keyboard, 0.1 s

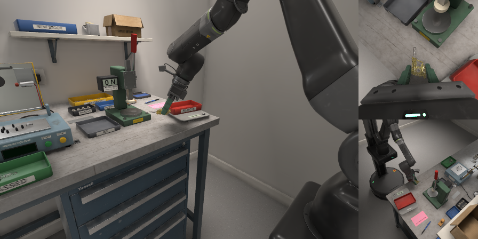R -56 244 728, -47 88 1, 2 0 100, 38. Camera 324, 1 37 93, 100 -2 0

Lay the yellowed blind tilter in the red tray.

> d7 r3 w12 e4 x8
